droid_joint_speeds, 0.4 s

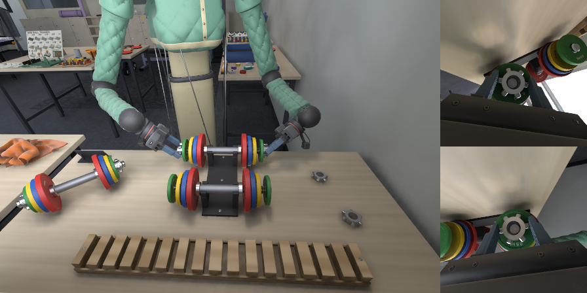R joints -11 29 -13 116 63 -63 123, 541 -161 874, 27 72 -64, -95 31 -5, 59. L joints 2 22 -10 99 78 -73 60, 653 168 873, 16 -85 -50, 73 -24 64, 59. Torso joints 911. Base. Camera 1212 -159 1365, -78 19 -59, 26 96 -3

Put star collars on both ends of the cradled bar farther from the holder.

[0.06, 0.02, 0.01, -0.07, 0.18, -0.17, 0.17, 0.54, -0.07, -0.05, 0.09, -0.01, 0.12, 0.13, -0.40, 0.54, 0.000, 0.000, 0.000, 0.000]
